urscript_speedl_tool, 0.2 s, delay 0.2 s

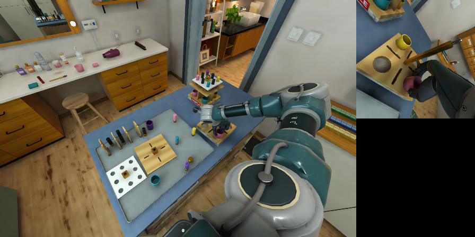R 248 642 452, 17 96 -20, 75 0 66, 36, tips 15 22 124, 24 72 125, 6 74 125, -10 43 56, -22 42 51. Base. Head -39 48. Camera 716, 1 76 65, 100 -1 0

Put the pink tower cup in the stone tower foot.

speedl(in_tool([0.003, 0.000, 0.011, 0.00, 0.00, 0.00]), a=5)
rq_move(201)
set_thumb([0.000, 0.000, 0.000])
set_index([0.000, 0.000, 0.000])
set_middle([0.000, 0.000, 0.000])
set_ring([0.000, 0.000, 0.000])
set_little([0.000, 0.000, 0.000])
set_base([0.000, 0.000, 0.00])
set_head([0.00, 0.00])
